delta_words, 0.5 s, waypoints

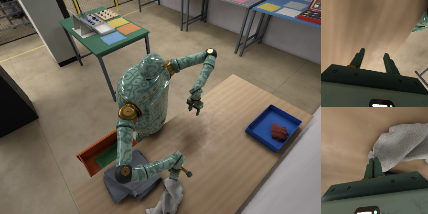R 22 1123 400, -5 99 -12, -36 -13 -92, 3. L 181 1029 844, 0 100 0, -73 0 68, 55. Base. Camera 1975, -5 75 66, 100 6 0

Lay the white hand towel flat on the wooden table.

R right 2 up 49 tipnear 6 ccw 4 tipleft 2 close 3 L right 0 B500500500
